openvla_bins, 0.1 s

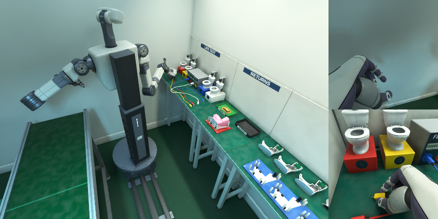R 96 -371 1848, 6 27 96, 100 3 -7, 0, tips 12 36 125, 16 57 127, 7 45 63, -10 43 56, -22 42 51. L -716 -213 1512, 53 47 71, 45 55 -70, 12, tips 15 -28 124, 15 -65 125, 6 -44 74, -10 -40 66, -22 -39 59. Base. Camera 894, -2 -78 -63

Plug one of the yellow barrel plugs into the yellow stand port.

129 127 127 129 128 127 0 128 128 128 128 128 128 128 128 128 128 128 128 128 128 128 128 128 128 128 128 128 31 128 128 128 128 128 128 128 128 128 128 128 128 128 128 128 128 128 128
